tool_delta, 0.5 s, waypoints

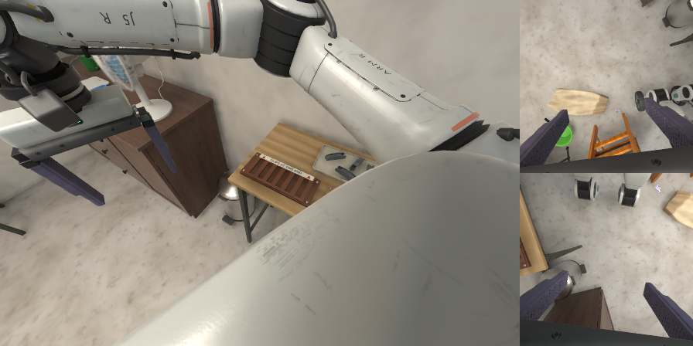R -246 283 202, 0 100 0, -82 0 -57, 128. L -549 187 -149, 0 100 0, 82 0 57, 128. Base. Head -35 52. Camera 1312, 0 79 61, 100 0 0

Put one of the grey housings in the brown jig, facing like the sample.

R500500500500500500500 L501500500 B548493339
